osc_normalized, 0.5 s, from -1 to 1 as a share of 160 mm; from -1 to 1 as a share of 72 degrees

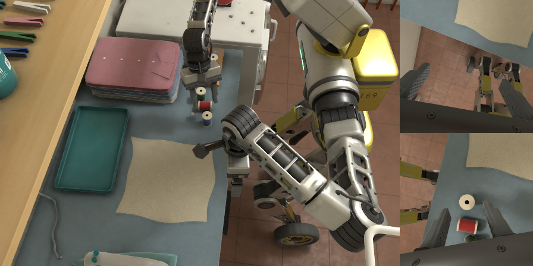R 381 21 103, -12 32 -94, 94 34 0, 52. L 312 315 220, 0 0 -100, 0 -100 0, 110. Base. Camera 379 742 1089, 2 -52 -85, -100 0 -2

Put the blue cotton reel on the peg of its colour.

[-0.027, 0.062, -0.370, 0.000, 0.000, 0.000, 0.05, 0.000, 0.000, 0.000, 0.000, 0.000, 0.000, -1.00, 0.000, 0.000, 0.000]
